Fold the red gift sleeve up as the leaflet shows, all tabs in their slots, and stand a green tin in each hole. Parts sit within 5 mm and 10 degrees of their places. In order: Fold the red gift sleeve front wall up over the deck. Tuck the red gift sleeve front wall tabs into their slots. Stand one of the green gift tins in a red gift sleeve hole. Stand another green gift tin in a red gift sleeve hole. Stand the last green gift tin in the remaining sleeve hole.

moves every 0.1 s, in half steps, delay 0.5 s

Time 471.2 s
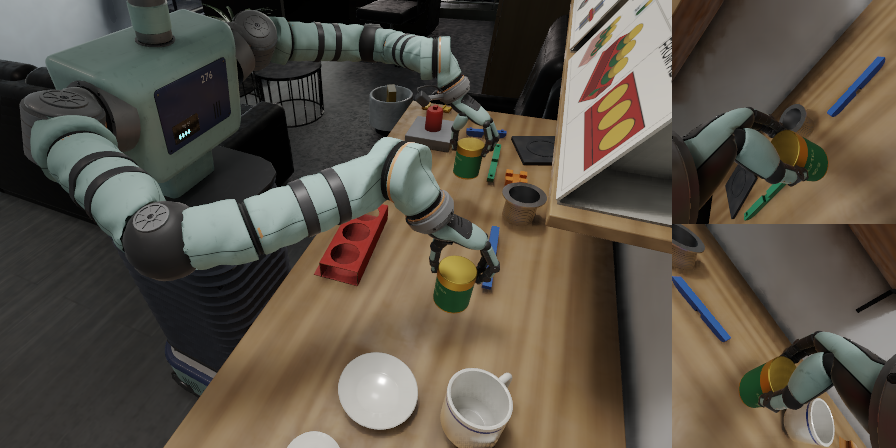C541 R539615350500600500597500476048t513507605i518567605m503569605e445575332 L566615437501600500410501544049t513491605i518430606m503429605e517580518

R419500568500486502500 L412498546500520502500
R419498568502484502500 L424496542502518502500
R423502566502484504500 L439496531502514502500
R439524553500488504500 L465498516t502479497
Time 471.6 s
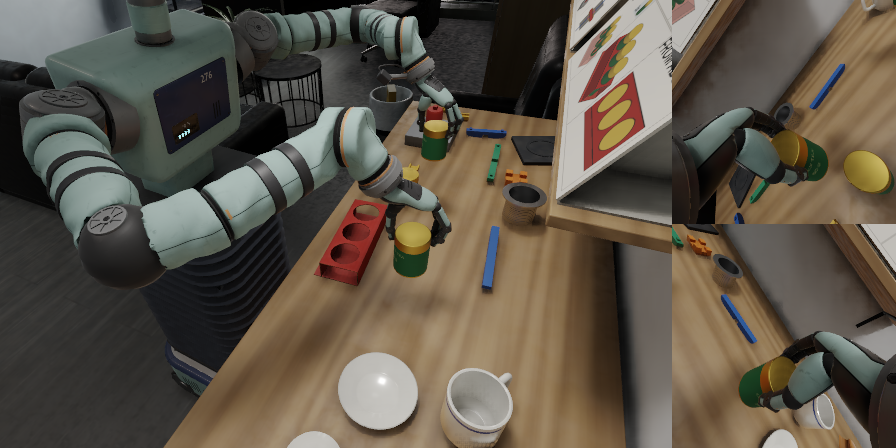C541 R522608365501600499599499487048t513507605i518567605m503569605e437572325 L547608448501600500418501557049t513491605i518430606m503429605e510573534

R458546536500492502500
R479556517
R492552506 L500496500500500502500
R496530500
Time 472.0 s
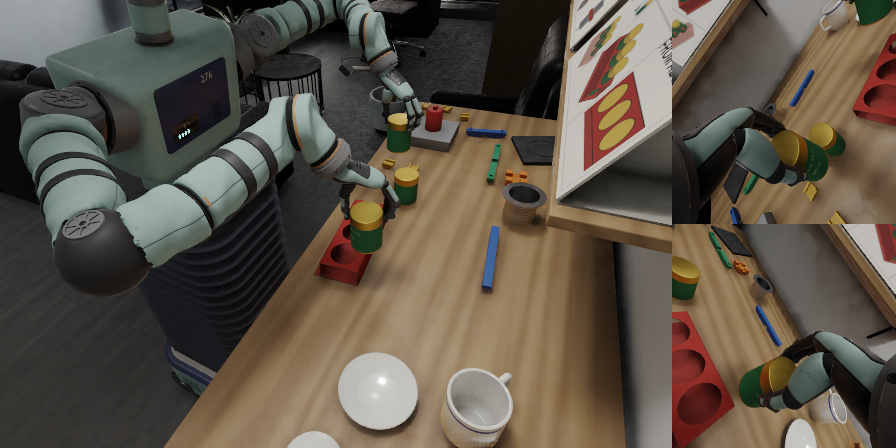C541 R505608380501600499600499499048t513507605i518567605m503569605e434571323 L528608458502600500427501568049t513491605i518430606m503429605e497559547

R494508500
hold
hold
R506506500
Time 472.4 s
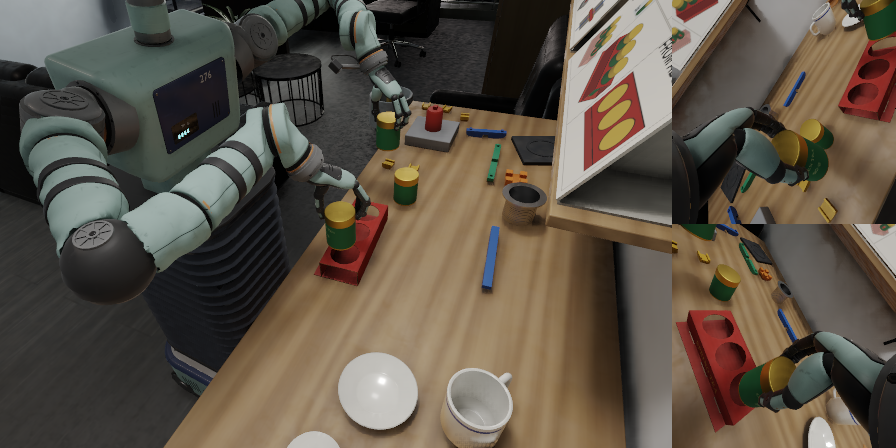C541 R496617389500600499600500505048t513507605i518567605m503569605e434576323 L524608460501600500429500571049t513491605i518430606m503429605e493554549

R512514499
R506518502
R500518500t500522497m501491498
R498522500
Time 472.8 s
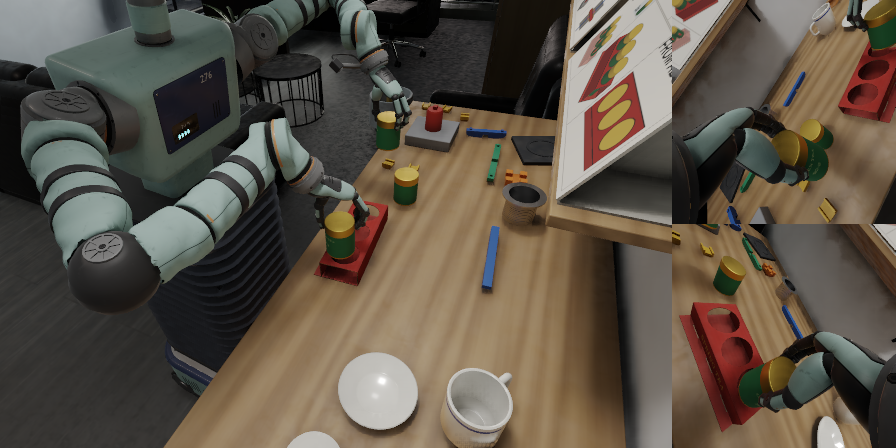C541 R495622389500600499600500505048t513507605i518567605m503569605e433579324 L524608460500600500429500571049t513491605i518430606m503429605e493554549

R496530500
R496536500
R498536498
R498520498
